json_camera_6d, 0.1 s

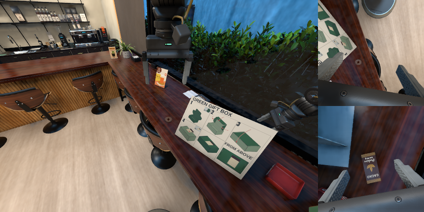R 606 119 623, -32 58 75, 40 -63 66, 93. L 23 -86 347, 0 77 64, -100 0 0, 110. Base. Head 0 40. Camera 654, 0 -77 -64
{"right": {"position": [0.606, 0.119, 0.623], "rotation": [-0.858, -0.513, 0.033, 0.405, -0.634, 0.659], "gripper": 0.093}, "left": {"position": [0.023, -0.086, 0.347], "rotation": [0.001, 0.643, -0.766, -1.000, 0.000, -0.001], "gripper": 0.110}, "base": [0.000, 0.000, 0.000], "head": [0.000, 0.699]}

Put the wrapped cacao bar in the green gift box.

{"right": {"position": [0.626, 0.158, 0.640], "rotation": [-0.861, -0.505, 0.060, 0.404, -0.607, 0.684], "gripper": 0.093}, "left": {"position": [0.023, -0.086, 0.347], "rotation": [0.001, 0.643, -0.766, -1.000, 0.001, 0.000], "gripper": 0.110}, "base": [0.000, 0.000, 0.000], "head": [0.000, 0.699]}
